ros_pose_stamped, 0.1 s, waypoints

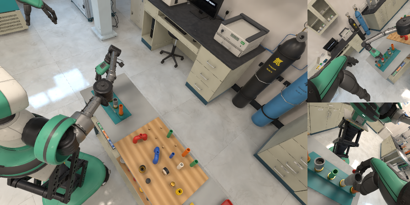R 538 -129 194, -1 0 -100, -83 55 1, 27, tips 14 25 124, 24 67 126, 6 67 125, -10 43 56, -22 42 51. L 480 133 565, 0 0 -100, -62 78 0, 96, tips 15 12 123, 21 -106 124, 4 -106 125, -13 -107 122, -28 -104 102. Base. Camera -155 -541 1111, 57 4 -82, 27 -95 15
right_pose: {position: {x: 0.5380, y: -0.1285, z: 0.1936}, orientation: {x: 0.473, y: -0.881, z: -0.003, w: 0.005}}
right_gripper: {position: 0.0271}
right_thumb: {thumb_x: 0.0143, thumb_y: 0.0252, thumb_z: 0.1242}
right_index: {index_x: 0.0244, index_y: 0.0673, index_z: 0.1255}
right_middle: {middle_x: 0.0063, middle_y: 0.0672, middle_z: 0.1251}
right_ring: {ring_x: -0.0098, ring_y: 0.0428, ring_z: 0.0561}
right_little: {little_x: -0.0219, little_y: 0.0421, little_z: 0.0508}
left_pose: {position: {x: 0.4804, y: 0.1329, z: 0.5650}, orientation: {x: -0.329, y: 0.944, z: 0.000, w: 0.000}}
left_gripper: {position: 0.0960}
left_thumb: {thumb_x: 0.0151, thumb_y: 0.0120, thumb_z: 0.1231}
left_index: {index_x: 0.0211, index_y: -0.1057, index_z: 0.1242}
left_middle: {middle_x: 0.0040, middle_y: -0.1062, middle_z: 0.1253}
left_ring: {ring_x: -0.0125, ring_y: -0.1069, ring_z: 0.1215}
left_little: {little_x: -0.0281, little_y: -0.1044, little_z: 0.1022}
base: {forward: 0.0000, left: 0.0000, turn_left: 0.000}

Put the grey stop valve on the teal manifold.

right_pose: {position: {x: 0.5379, y: -0.1285, z: 0.1940}, orientation: {x: 0.471, y: -0.882, z: -0.003, w: 0.004}}
right_gripper: {position: 0.0127}
right_thumb: {thumb_x: 0.0157, thumb_y: 0.0360, thumb_z: 0.1215}
right_index: {index_x: 0.0237, index_y: 0.0611, index_z: 0.1242}
right_middle: {middle_x: 0.0061, middle_y: 0.0618, middle_z: 0.1230}
right_ring: {ring_x: -0.0099, ring_y: 0.0432, ring_z: 0.0561}
right_little: {little_x: -0.0212, little_y: 0.0413, little_z: 0.0508}
left_pose: {position: {x: 0.4796, y: 0.1326, z: 0.5649}, orientation: {x: -0.331, y: 0.944, z: -0.002, w: 0.002}}
base: {forward: 0.0002, left: 0.0002, turn_left: 0.000}
